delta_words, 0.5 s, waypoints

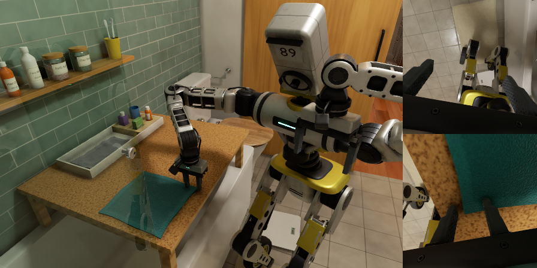R -60 668 794, 2 100 4, -89 0 45, 40. L 269 374 532, 0 100 0, -67 0 74, 110. Base. Camera 689, -2 49 87, 100 4 0

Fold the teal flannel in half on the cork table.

R down 7 tipaway 0 close 40 L right 0 tipaway 0 B500500500
